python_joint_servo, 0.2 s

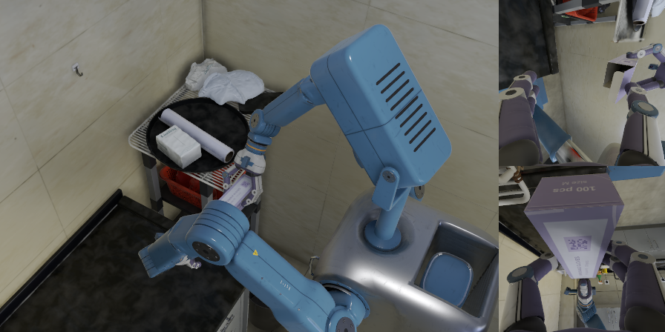R joints 148 3 112 50 -47 142, 509 -97 1115, 2 59 -81, -100 4 0, 51, tips 0 -36 145, 12 32 146, -12 32 147. L joints 137 6 106 61 -55 36, 518 70 1091, -2 -77 -64, -3 -64 77, 126, tips 0 75 145, 12 -74 147, -12 -74 147. Torso joints 833. Camera 24 720 2338, 32 -58 -75, -86 -51 3
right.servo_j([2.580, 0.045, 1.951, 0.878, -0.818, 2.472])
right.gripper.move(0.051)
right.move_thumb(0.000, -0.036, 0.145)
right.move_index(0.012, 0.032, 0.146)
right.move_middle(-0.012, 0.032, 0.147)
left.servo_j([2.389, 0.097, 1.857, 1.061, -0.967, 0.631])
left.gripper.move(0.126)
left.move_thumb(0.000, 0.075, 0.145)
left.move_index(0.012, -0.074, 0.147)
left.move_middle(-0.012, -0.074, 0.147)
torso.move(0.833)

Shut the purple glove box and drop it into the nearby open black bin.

right.servo_j([2.580, 0.047, 1.951, 0.877, -0.818, 2.472])
right.gripper.move(0.036)
right.move_thumb(0.000, -0.027, 0.144)
right.move_index(0.012, 0.025, 0.145)
right.move_middle(-0.012, 0.025, 0.145)
left.servo_j([2.344, 0.088, 1.850, 1.095, -0.952, 0.586])
